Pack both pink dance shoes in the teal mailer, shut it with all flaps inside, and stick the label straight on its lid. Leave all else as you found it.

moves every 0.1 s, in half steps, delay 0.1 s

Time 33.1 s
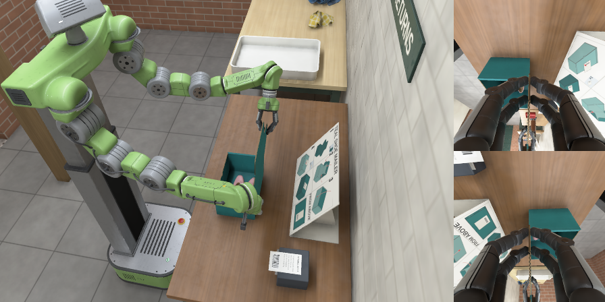C547 R504772435510588546402500521000t518494647i518507647m482507646r482493646e427724438 L525772535490588454598500480000t519507647i518493647m482493647r482506647e454729563

R478496504500522500500t500523486r500531479 L478498504500478500500i500532478r500468478
R466496511500538500500i500468479 L466498504500464500500t500478487
R458496515500548500500 L457498503500454500500
R458496520500552500500 L452498499500448500500
R459498525500554500500 L453498495500444500500
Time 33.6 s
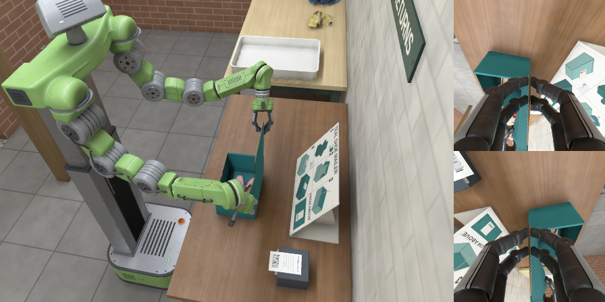C547 R499772437521588542410500544000t518494646i518507646m482507646r482494646e417734442 L520772536501588453600500503000t518506646i518494646m482493646r482506646e444738563

R465500530502556501500 L455498489499442502500
R468500534502558501500 L456500483499442502500
R470500538503558499500 L457500478499444502500
R473498540501558498500 L459500475500444500500
R477498542501558498500 L462500470498442499500
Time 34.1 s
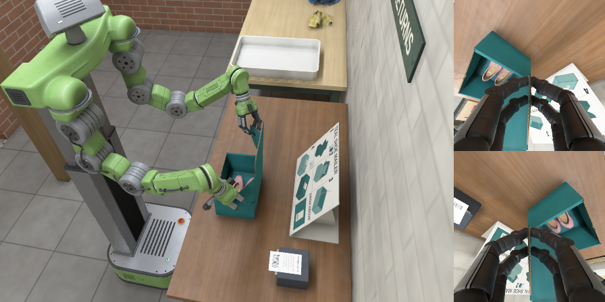C547 R490772444539588526443501582000t518494646i518507646m482507646r482494646e399747453 L509772533524588460586500552000t518506646i518494646m482493646r482506646e425752560

R483498544503556499500 L465500467497442501500
R487502544503556499500 L469500464497444501500
R490502544501554498500 L472502462498446499500
R490504544502552494500 L474504463498448496500
R493504543501550491500 L476504464496450492500
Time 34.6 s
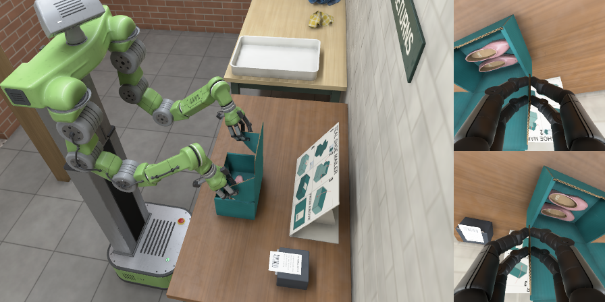C547 R486772454547588504491501600000t518494646i518507646m482507646r482494646e389753462 L501772525542588477549500587000t518506646i518494646m482493646r482506646e412758555

R490510539500544486500 L475510469495456487500
R485518533498536477500 L475518476492464480500
R479526527498526470500 L471526485490474472500
R477530520496516466500 L471532493489482466500
R475536512494508462500 L474536499489492463500
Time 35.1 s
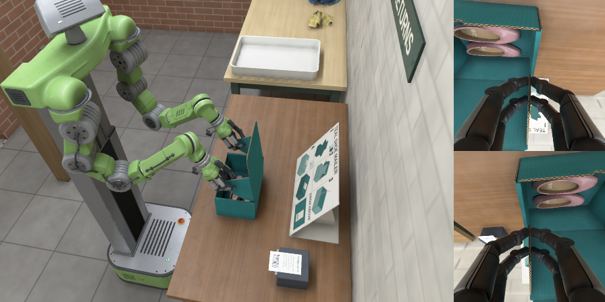C547 R484776463559580484527499596000t518494646i518507646m482507646r482494646e378759466 L496776518560580491515501599000t518506646i518494646m482493646r482506646e399764556

R477540506492502461500 L475540505490500462500
R480538501491496463500 L480538508493504464500
R484532499491492470500 L486534510496506471500
R488522497493492478500i500468478r500530480 L490524508497508479500
hold
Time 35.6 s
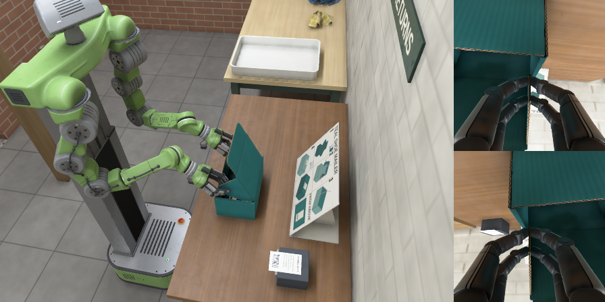C547 R479785464579557479527497596000t518495646i518507646m482507646r482494646e356764463 L491785519581557487514503599000t518506646i518494646m482493646r482506646e378767569

R498502499
hold
hold
hold
hold
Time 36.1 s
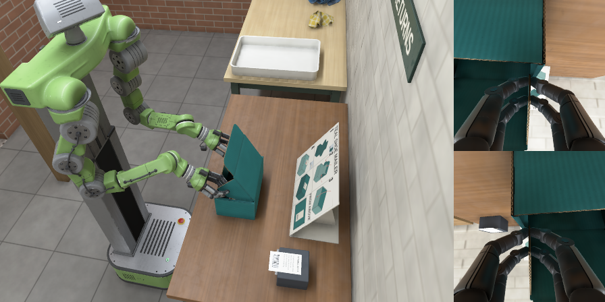C547 R479786464582553480525497597000t518494646i518507646m482507646r482494646e352764462 L490786519583554485516503599000t518506646i518494646m482493646r482506646e375767570

hold
R502498501
hold
R499498502
hold
Lt500483490i499525485m499525485r499475485
Lt500494497i500509496m500509496r500491496
L496498502t500501500i500499500m500499500r500501500
L494498501t500501500i500499500m500499500r500501500
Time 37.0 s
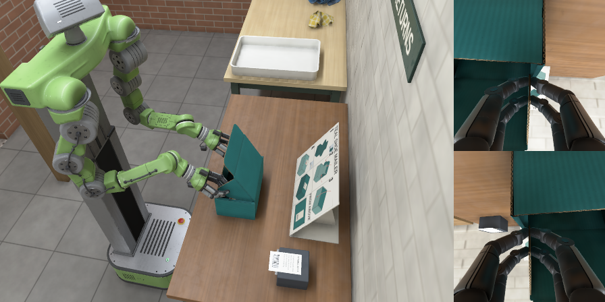C547 R479786464582553480525497597000t518494646i518507646m482507646r482494646e353764462 L490786519583554485516503599000t518507646i518493646m482493646r482506646e375767570

L494498501t500501500i500499500m500499500r500501500
L494496501t500502499i500498499m500498499r500501499
L494496501t500505499i500494499m500495499r500506499
L493494500t500512500i500489500m500489500r500513499
L487490501t500519500i500484501m500484501r500520499
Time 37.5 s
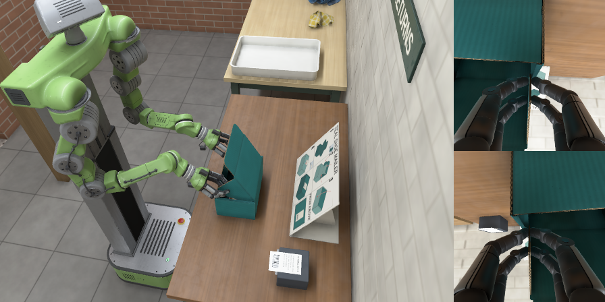C547 R479786464582553480525497597000t518494646i518507646m482507646r482494646e353764462 L489786519583554485516503599005t518511646i518490646m482490646r482510646e374767571

L464476507t500523499i500482501m500481501r500519500
L441458513501500498500t500514500i500485501m500485501r500514501
R497500501 L439436519510508499500t500505501i500490500m500491500
L456418526519516501500t500499501
L483404532531526501500
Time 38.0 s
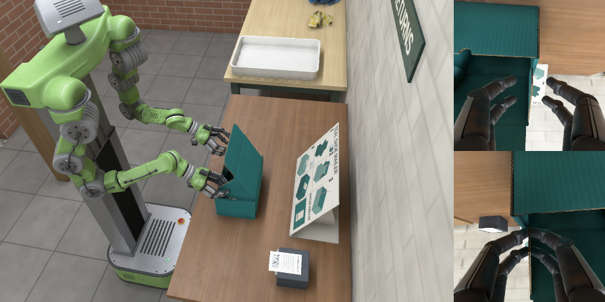C547 R479786464582553480525497597000t518494646i518507646m482507646r482494646e353764462 L480777522583554484519500598049t518535646i518469647m482469647r482532647e369764577

L504396534538534501500
L513390535543538500500
L515388534543538500500
L520388523547542502500
L525394505549544502500
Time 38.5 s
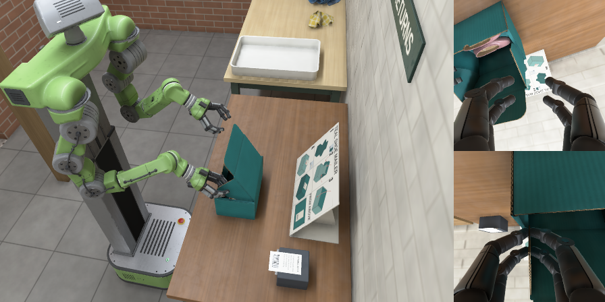C547 R479786464582553480525497597000t518494646i518507646m482507646r482494646e353764462 L479751530577560479546470584050t518533647i518467647m482467647r482533647e376761567

L536416469552546501500
Re500502500 L542442430552546501500e595432455
Re500504500 L545464405548542501500e580434450
L545476398543540500500
L544482395542538499500
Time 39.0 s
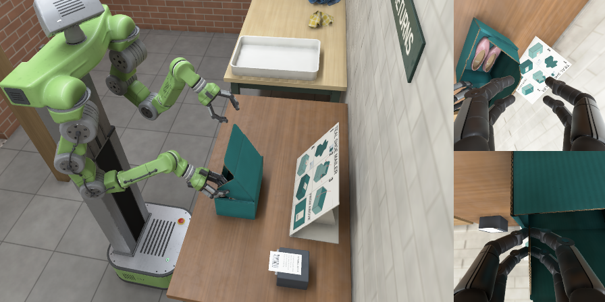C547 R479786464582553480525498597000t518494646i518507646m482507646r482494646e353765462 L488732519567571480572443539050t518533647i518467647m482467647r482533647e402746554

L543484396542538499500
L542490398540538498500
L539504406536534500500
L525534437524524500500
L509560472510512499500
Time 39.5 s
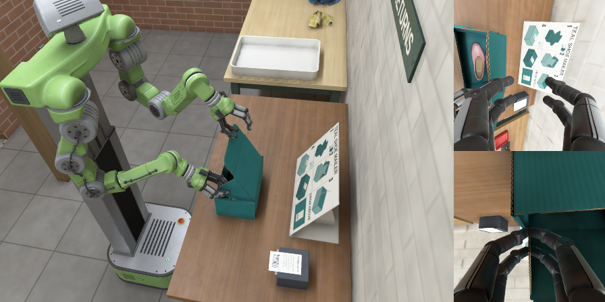C547 R479786464582553480525498597000t518494646i518507646m482507646r482494646e353765462 L499730493560579487578439491050t518533647i518467647m482467647r482533647e417732538

L482562498502504504500
L463542509502502511500
L459532511503500517500
Rr500529482 L464534510504500519500m500499500
L474538507504500519500m500498500
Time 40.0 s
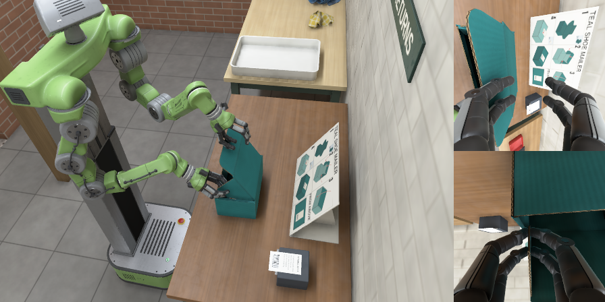C547 R479786464582553480525498597000t518494646i518507646m482507646r482494645e352765462 L495742490554584489582445483050t518533647i518467647m482469647r482533647e415736538

L479542505504500519500
L487540505504500519500i500497500m500495500
L491538503504500522500
L496538502504500522500i500495501m500494501
L499542502505500521500i500493501m500492501
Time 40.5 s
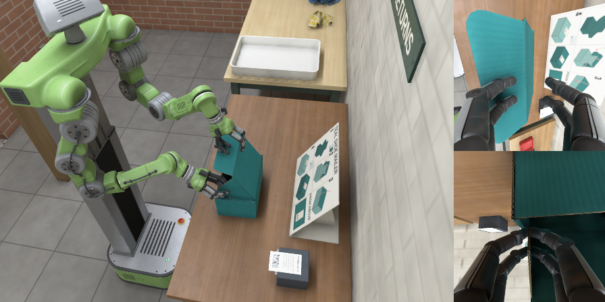C547 R479787464583552480525498597000t518494646i518506646m482507646r482494645e352765462 L490752491538592492590461481046t518533647i518471646m482472645r482533647e416734538

L502542501505500521500i500492502m500490502
L506542499504500522500i500490502m500489502
L510540499504500522500i500490502m500489502
L514536500504500519500
L516532498504500519500m500502500
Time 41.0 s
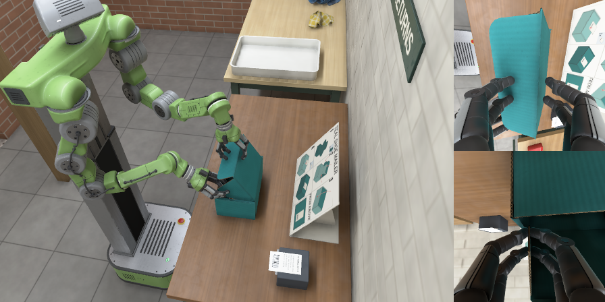C547 R479786464583553480525498597000t518494646i518507646m482507646r482494646e352765462 L491761491519598496596481480051t518533647i518466646m482463647r482533647e423731536

L517526500502500518500m500505500
L517522500503500517500i500501501
L514518500503500514500i500503500m500507499
L509512501502500508500i500504500m500507499
Li500505500m500507499
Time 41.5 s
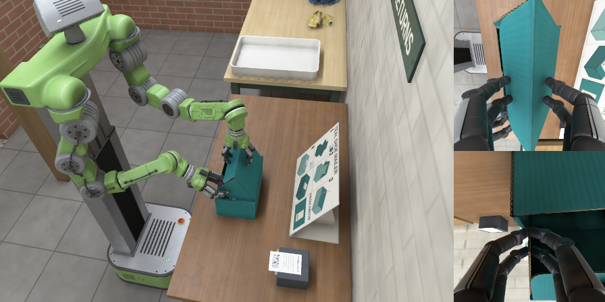C547 R479786464582553480525498597000t518494646i518507646m482506646r482494646e353765462 L495768490501600500598499480056t518533647i518461648m482463647r482533647e432726532

Li500505500
Lt500497499i500505499m500506499r500495499
Rt500518490i500475485m500476486r500523487 L502502501t500493499i500509498m500510499r500490498
R496498502t500506497i500491496m500491496r500508496 Li500509498m500509499
Rt500499500i500501500m500501500r500499500 Lm500510499
R493496503t500499500i500501500m500501500r500499500 Li500510499
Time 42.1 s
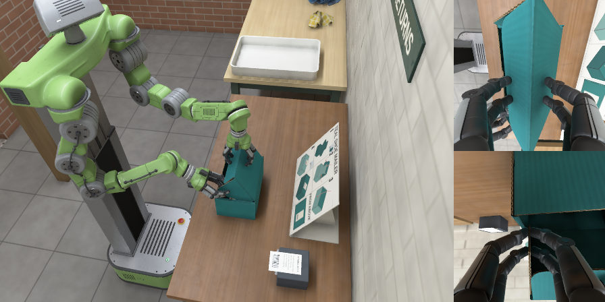C547 R479786464582553480525498597000t518493646i518507646m482507646r482493646e353765462 L495768490500600500598500480052t518531646i518463647m482464646r482531646e433725532

Rt500499500i500501500m500501500r500499500
R494496501t500498499i500501499m500502499r500499499
R494496501t500494499i500505499m500505499r500495499
R493496503t500487500i500512500m500512500r500488500
R489492505t500481500i500516501m500516501r500481500 L499500502500500500500i500505499m500507499
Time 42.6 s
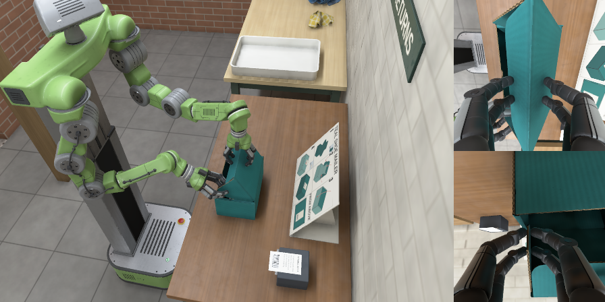C547 R478785464582553480525497597008t518488646i518511646m482511645r482489646e352765462 L495768490500600500598500480047t518530646i518467647m482467646r482530646e433725532

R476484508t500477499i500518501m500518501r500482501
R463476509t500487499m500512500r500488500
R455470503t500497500i500507500m500507500
R454466493 L496500502
R459468468t500503501 L492504502499500494500m500505499
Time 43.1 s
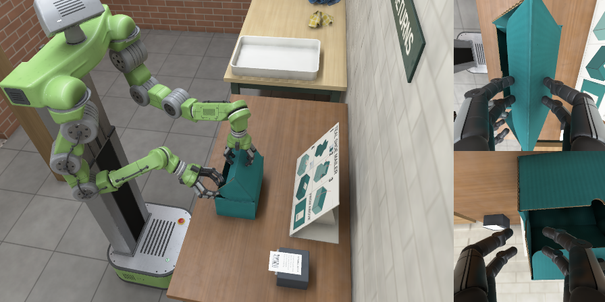C547 R470780465583553480525497597047t518467646i518530647m482530646r482470646e346763460 L496768490500600500598500479046t518530646i518468646m482468646r482530646e433725532

R470470444493498500500 L486508503498500489500
R500472425461494498500 L482512505496500485500
R531474415426490496500 L479516505495500482500
R547474416406486500500 L478518507496500481500
R545472422400486505500 L478520507496500478500
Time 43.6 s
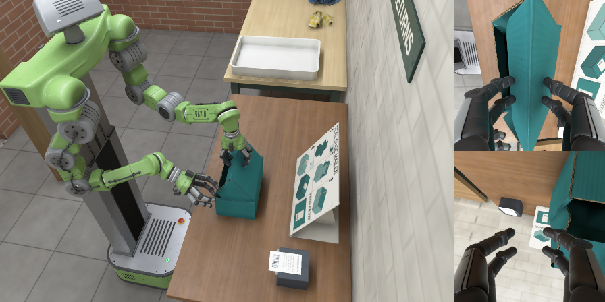C547 R470773447585543468520530593045t518469647i518530647m482530646r482469646e341761463 L492771491512599497597487480045t518529646i518468646m482468646r482529646e427732535

R540468430400488510500 L478522507496500478500i500503500
R536468435397490513500 L477526506494500477500t500497499
R535468444400492517500 L477526506495500475500
R535472451399492521500 L479528505495500475500
R535474456398492526500 L482526505496500478500
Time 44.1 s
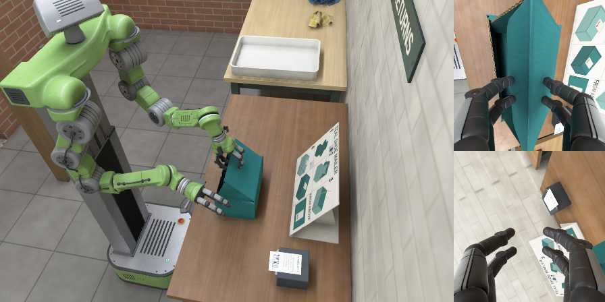C547 R480764429586515451503593535045t518469647i518530647m482530646r482469646e349764466 L488776492533594493592466481045t518529646i518468646m482469646r482529646e413745541

R536478461399494528500 L484526506496500478500
R536482469399494531500 L485526504495500479500
R534488475400496534500 L488524504496500481500
R533494476402496535500 L491520503497500483500
R533502479403496536500 L491516503497500486500
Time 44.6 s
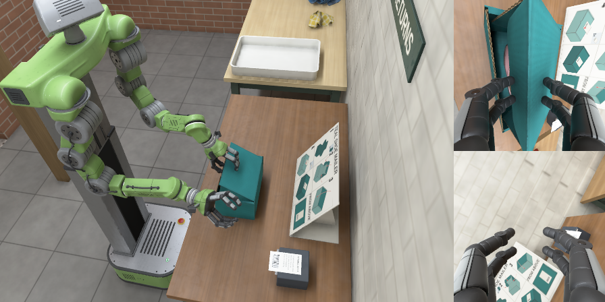C547 R490759420588494452477582448045t518469647i518530647m482530646r482469646e359765467 L485782492550586490584449482045t518529646i518468646m482469646r482529646e402753549

R534510482404496539500 L493516503498500489500
R534518482404496542500 L495512504498500492500
R531526482406494543500 L496506502
R530536484406492543500 L497504501498500499500
R528544483408490544500 L499502502
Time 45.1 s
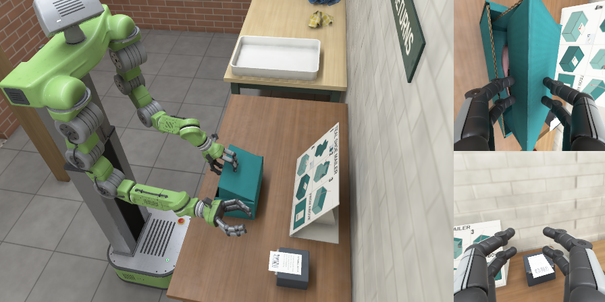C547 R499764415593491464464501407045t518469647i518530647m482530646r482469646e368767465 L484784492556582488580442483045t518529646i518468646m482469646r482529646e397756553

R526550479408490547500
R520562475410488548500
R513568473411484546500
R507574471413482547500
R502580468415480551500
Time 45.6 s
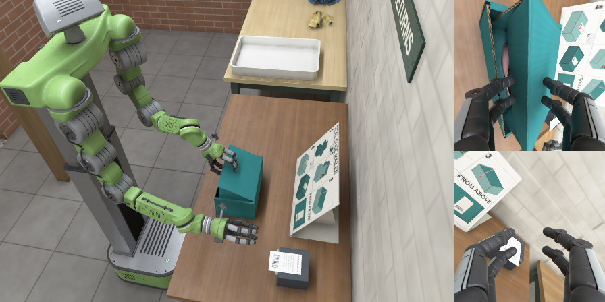C547 R505779409597506478491421439045t518469647i518530647m482530646r482469646e376769461 L484784493557582488580442483045t518529646i518468646m482469646r482529646e397756553

R495584465418476551500
R487580465426474549500
R490552476454484532500
R497518491482494512500
hold
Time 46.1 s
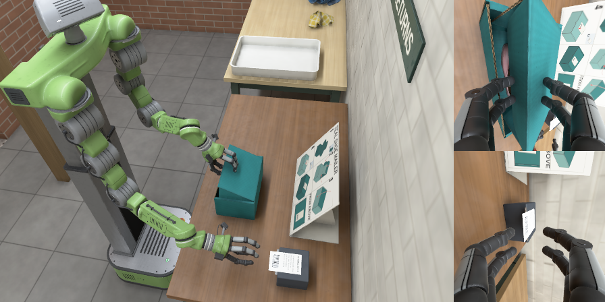C547 R504798401594530484530405495045t518469647i518530647m482530646r482469646e382768455 L484784492557582488580442483045t518529646i518468646m482469646r482529646e397756553

Lm500506499r500495500
R503500502t500503500i500497500m500497500r500502500 L499500502501500503500t500498500m500504499r500497500
R523518498t500509500i500492500m500492500r500508500 L496502502504500515500t500499500i500501500m500501500r500499500
R547534495t500512500i500488500m500488500r500511500 L493502503507500529500t500501500i500499500m500499500r500500499
R555534494t500512500i500488500m500488500r500511500 L493504503507500536500t500501500i500498500m500498500r500501500
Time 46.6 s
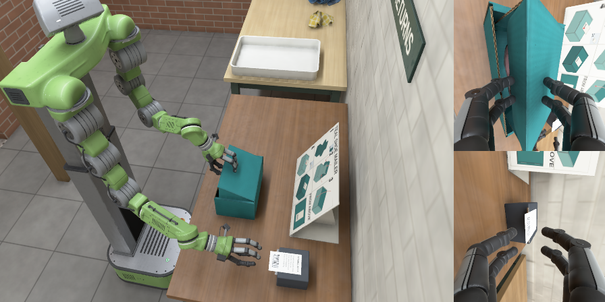C547 R507800401594530484530405495036t518474647i518526647m482526647r482473646e384768454 L483785493551585490583448482046t518530646i518468647m482468646r482530646e398755552

R553524492t500505500i500495500m500495500r500504500 L491506503508500539500t500501500i500498500m500499500
R545512494t500504500i500496500m500496500r500505500 L489510505508500539500t500501500i500499500m500499500r500501500
R537504496t500502499i500497499m500497499r500502499 L489512505508500539500t500505500i500496500m500496500r500505500
R520502499t500506498i500492497m500492497r500508498 L489512505509500537500t500513500i500491500m500490500r500512500
Rt500501500i500499500m500499500r500499500 L491512503508500534500t500514500i500490500m500490500r500515500
